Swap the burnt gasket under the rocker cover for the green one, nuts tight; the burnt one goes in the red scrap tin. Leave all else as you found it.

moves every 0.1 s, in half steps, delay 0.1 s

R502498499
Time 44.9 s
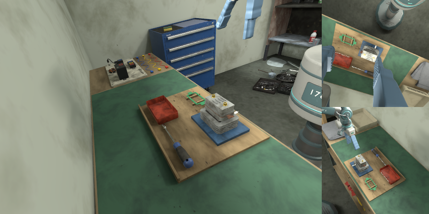C535 R558537374500600500547500412090e645442396

B505499500
B518495500
B532491500
R494502500 B542488500
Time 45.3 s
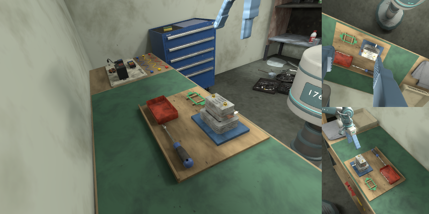C535 R551537372499600500547500412090e638442394

B543488500
B536490500
B521494500
hold
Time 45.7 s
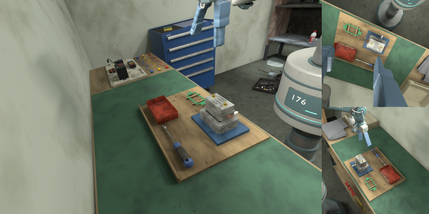C535 R534537369501600500547500412090e623442391

hold
hold
hold
hold
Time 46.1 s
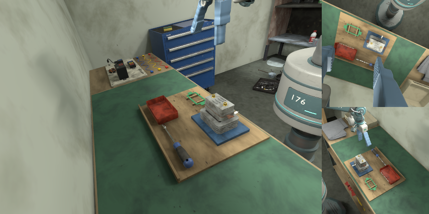C535 R536537369500600500547500412090e624442391

hold
hold
R490524488511484503460
R476552476523466508460
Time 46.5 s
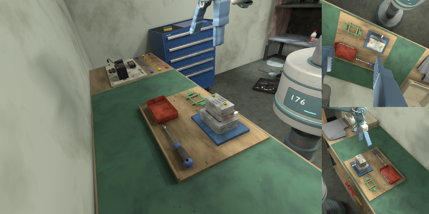C535 R535537369500600501548501412090e623442391

R467572466533454507460
R467576466537450506500
R466580464539448503472
R464578465540448501500
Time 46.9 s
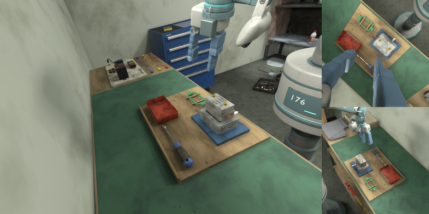C535 R527556361490596527577524441050e610450378

R464578463541450496500
R464578463542452494500
R464578465545454491500
R464578465547456488500
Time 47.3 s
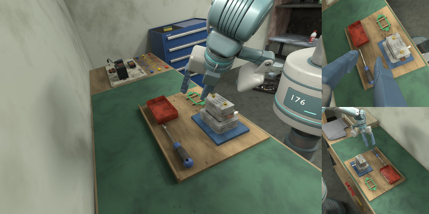C535 R520571354481586548592533477044e601460366

R464578465545458484500
R464578465547460482500
R464576465548462479500
R464574465548466477500
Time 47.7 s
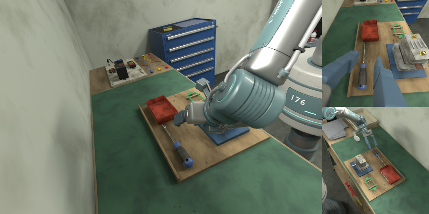C535 R511590344472565570596519520044e587488344

R471562471542472479500
R477548480533480484500
R489524491518490490500
R498508499
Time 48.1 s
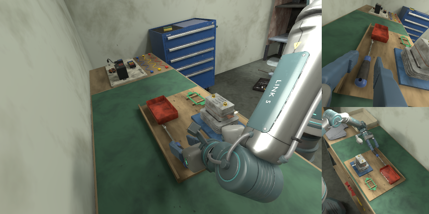C535 R506601339469550581593500537044e583510336

hold
hold
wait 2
R501496504
R501494504
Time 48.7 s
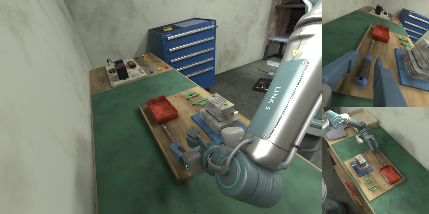C535 R506601339468550580593500537044e583510336

hold
hold
hold
R502510499501498502500
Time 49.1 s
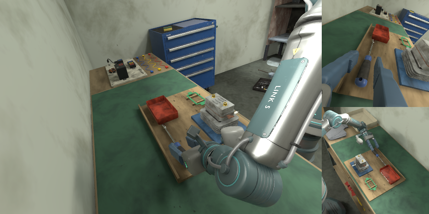C535 R506601339468550580593500537044e583509336

R502522499
R502534499
R501536502
R501532502
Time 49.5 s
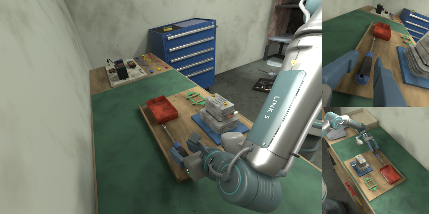C535 R506608338467550580593500538044e582515335

R498524501
R496512501
R496504501
R498498501
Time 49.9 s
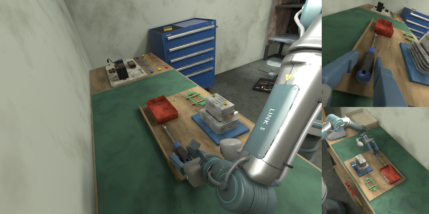C535 R505612338467550580593500538044e582519334

hold
hold
R502498501500498500474
hold
R501496504500500500500
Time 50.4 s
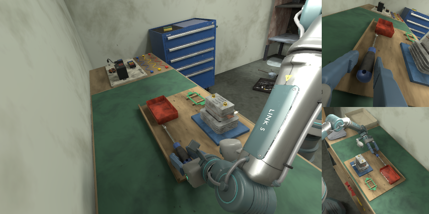C535 R505612338467550580592500538043e582519334

hold
hold
R502498501
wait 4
R501470502
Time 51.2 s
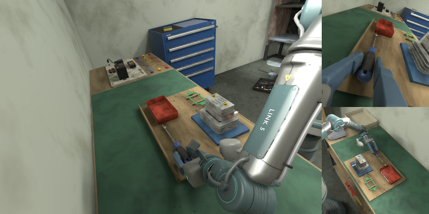C535 R505612338467550580592500538032e582519334

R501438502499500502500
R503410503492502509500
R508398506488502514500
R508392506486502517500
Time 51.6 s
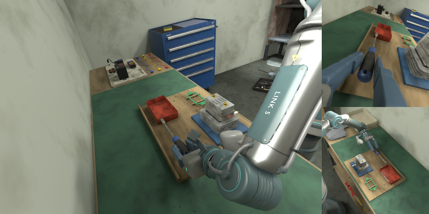C535 R505598338465552578592505538032e585502337

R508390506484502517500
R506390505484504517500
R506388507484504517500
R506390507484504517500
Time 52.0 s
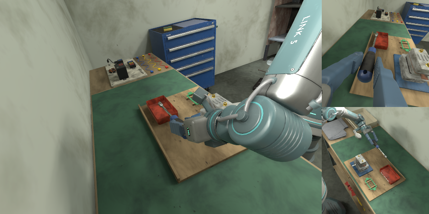C535 R506575339459556572591522535030e593482344

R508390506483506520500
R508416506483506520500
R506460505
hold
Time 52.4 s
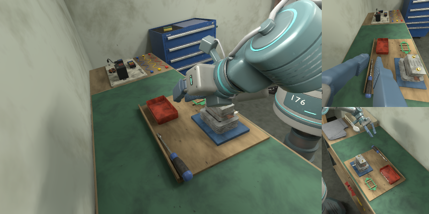C535 R508556340454559567589537529018e599470350

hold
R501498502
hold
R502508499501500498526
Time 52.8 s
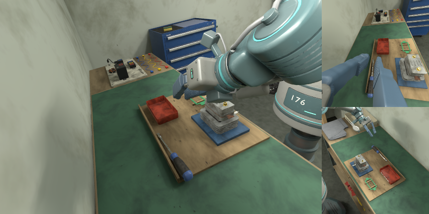C535 R507556340454559566588537528018e600470350

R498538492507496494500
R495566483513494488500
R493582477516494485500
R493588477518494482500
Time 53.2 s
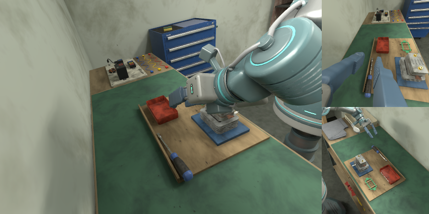C535 R507566337456557569590530533044e595480344

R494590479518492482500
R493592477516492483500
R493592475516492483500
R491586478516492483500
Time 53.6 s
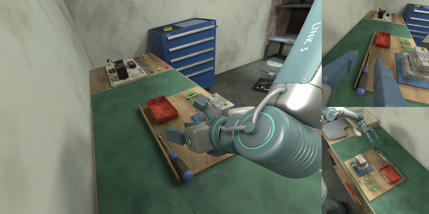C535 R505586332460553574591513540044e588500335

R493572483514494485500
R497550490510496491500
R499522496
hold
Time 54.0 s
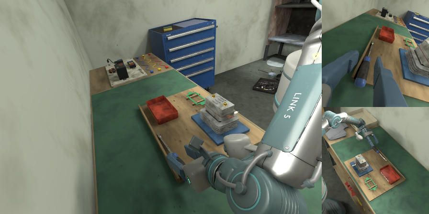C535 R503600328462550578590500544044e585515331

hold
hold
R501512502499500498500
R499526504
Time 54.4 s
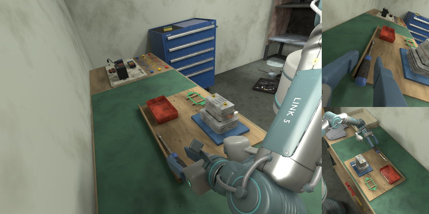C535 R503600328462550578590500544044e585515331

R499532504
R501528504
R505518503
R506506505
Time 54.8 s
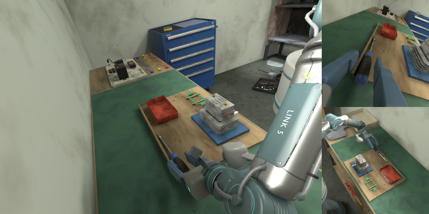C535 R503607328462550578590499544044e584520331

R511500507500496500500
R516500510500492500500
R520498511498488501500
R522498512498486501500
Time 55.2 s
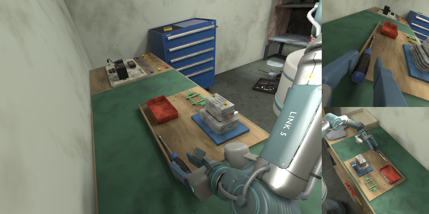C535 R505608329459550576588500547044e586514331

R522502510500488500500
R519506509499490498500
R515512508499494498500
R513514509501496496500
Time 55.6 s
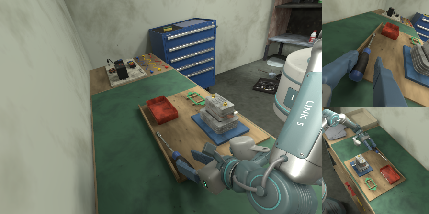C535 R509608331452550572584502555045e588508331

hold
R508514506502498493500
hold
hold
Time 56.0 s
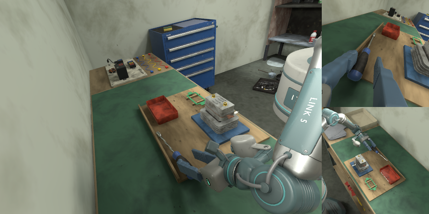C535 R509608331450550571583503556046e588507331

R503502503502502493500
R499494498
R494486493504506493500
R491478490503508495500
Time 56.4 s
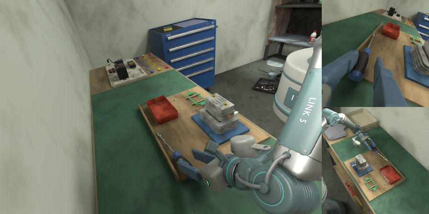C535 R509607330452550572584502555044e588509331

R491480492501506498500
R495484497500504500500
hold
hold
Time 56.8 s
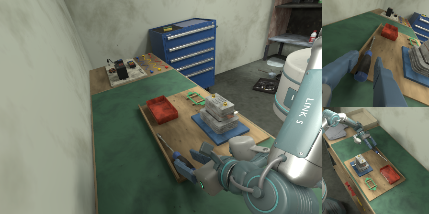C535 R507604328456550574586500551044e587510331

hold
R501508502
R501518502
R501522502
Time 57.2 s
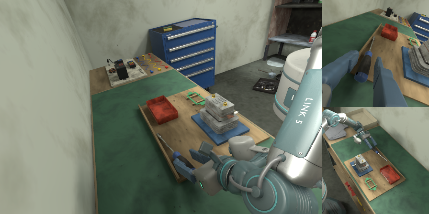C535 R507605328456550575586500551044e587511331

R501518502
R503512503
R506506505
R509502508500496500500
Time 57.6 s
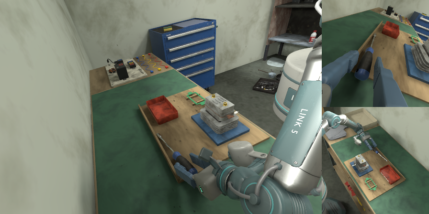C535 R507610328456550575586500551044e587514330

R512500511500494500500
R509498510
R506498505500498500500
hold
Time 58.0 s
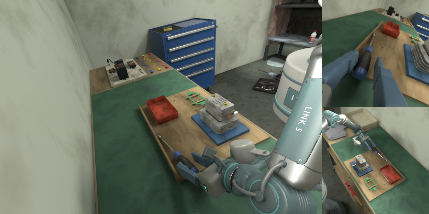C535 R509610330454550573585500553044e587512330

hold
R500502506500496500500
R496504507500492500500
R494506508499492498500
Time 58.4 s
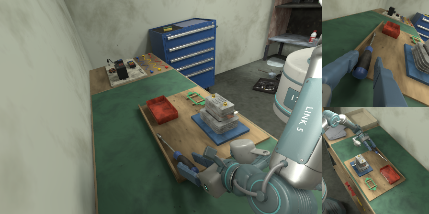C535 R509610330453550573584500555044e587511330

R496506507499494498500
R497502505500496500500
hold
hold
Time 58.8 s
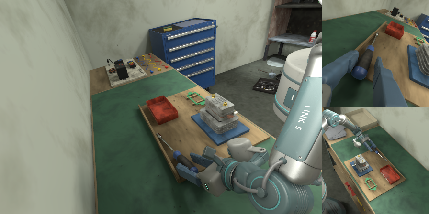C535 R507612330449550570581500559044e587510331

R501498504500500500474
hold
hold
hold
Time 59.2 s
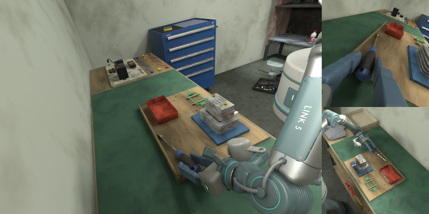C535 R507612331449550570581500559034e587510331

hold
hold
R502496501500500500512
hold
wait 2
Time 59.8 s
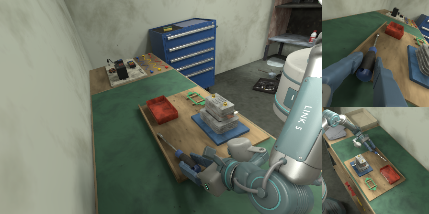C535 R507612331449550570581500559036e587510331

hold
hold
R504498505500498500500
R512498511500496500500
R514498512498496501472
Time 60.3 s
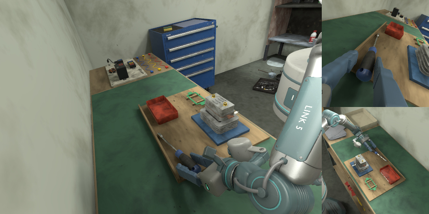C535 R508612331449550570580500559045e588509331

R509496508
hold
hold
hold
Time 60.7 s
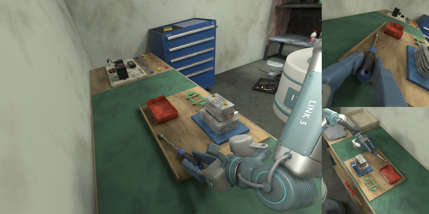C535 R509611332447550569580500561031e588507331

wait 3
R501472504
R501442504498500501500
R503412503491502505500
R506402505484502511500
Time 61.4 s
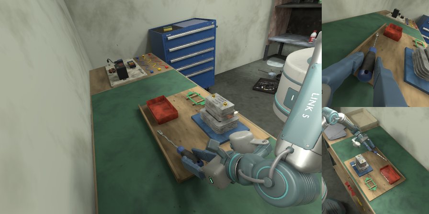C535 R509604332447551568580501561031e590498334

R504394507481502514500
R504392507481504514500
R506392507481504514500
R506394507481504514500
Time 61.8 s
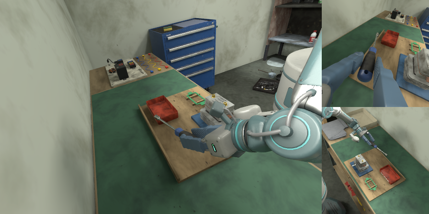C535 R510582333443555561580518558031e598478342

R506392507479504515500
R506392507477504515500
R507392508472506519500
R510396512462512526500
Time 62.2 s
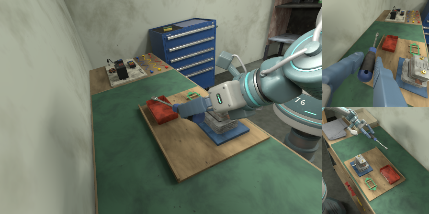C535 R512559334439559553578536551031e608462353

R515410516444520537500
R520430519429526548500
R523456522423534550500
R523476522423540548500
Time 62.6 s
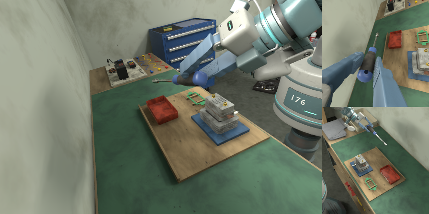C535 R514543337430560539570568521031e618451364

R522488525423546548500
R524490526424552546500
R528490529425560543500
R528488529427564541500
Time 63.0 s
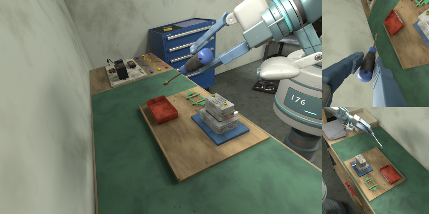C535 R520540343421553531534579449031e626445371

R528490529430570538500
R530492531433574533500
R531494533438578529500
R531494535440582524500
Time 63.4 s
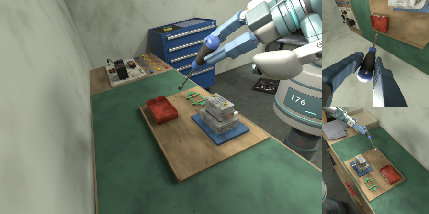C535 R526538349427553544478542412031e627445371

R533494532443586519500
R534494531446590516500
R536496529451592510500
R538496528453594504500
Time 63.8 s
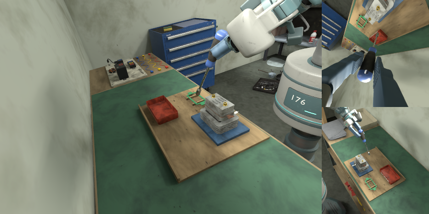C535 R532538355454567558423502437031e623446371

R538496528458596498500
R537496526463594494500
R531496520470584490500
R525496515478568490500
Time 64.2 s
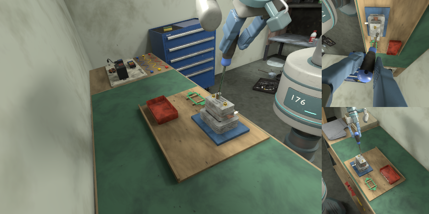C535 R540537361496585552400494502031e616448375

R517496509488540493500
hold
R504496501500502500500
hold
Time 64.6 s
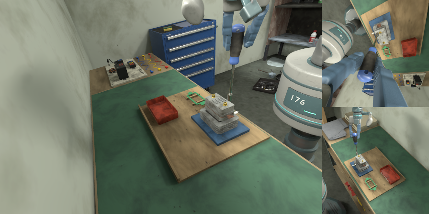C535 R543537362512589544404500527031e614449376

R501498502
R506502507498496507500
R512508513493494512500
R519508515494492514500
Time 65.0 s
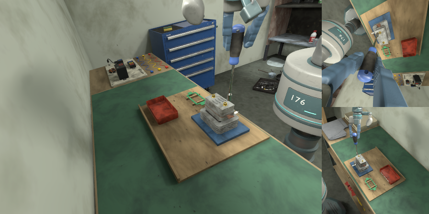C535 R543538363509590543403497526031e617447378

R517508514496494514500
R509508508497496509500
R501508502
R498506501
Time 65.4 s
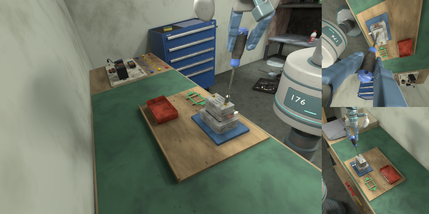C535 R545540365500592540403490522031e622444380

R500506500
hold
R502508501
hold
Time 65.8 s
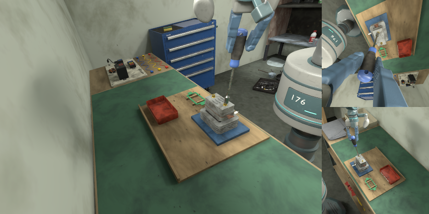C535 R545541365500591541403490522031e621444380

hold
R498506501
R494504500
R489502499
R489502499
